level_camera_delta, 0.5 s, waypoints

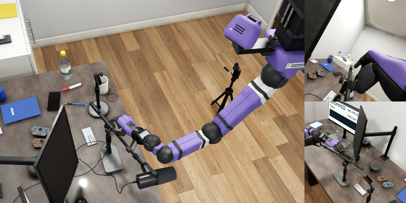R -86 1319 932, -56 75 36, -45 -64 62, 22, tips 15 19 122, 15 76 123, 7 36 86, -8 31 78, -18 32 70. Base. Camera 2415, 6 77 64, 100 -7 0

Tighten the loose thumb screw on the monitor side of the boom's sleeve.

R545445521506502512500t500500500i500499500m500500500r500500500l501501500 B500500500
